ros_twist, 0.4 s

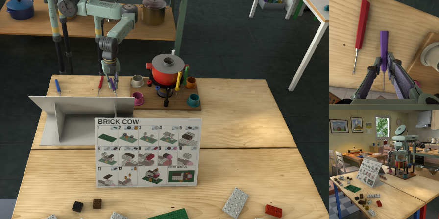R 698 261 42, 10 6 -99, -25 97 4, 16. Base. Camera 1950 341 1139, -69 12 -71, 8 99 9

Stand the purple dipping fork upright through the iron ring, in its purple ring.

twist: {linear: {x: -0.015, y: 0.045, z: 0.119}, angular: {x: 0.30, y: -0.27, z: 1.42}}
gripper: {position: 0.000}
cmd_vel: {linear: {x: 0.000, y: 0.000}, angular: {z: 0.000}}
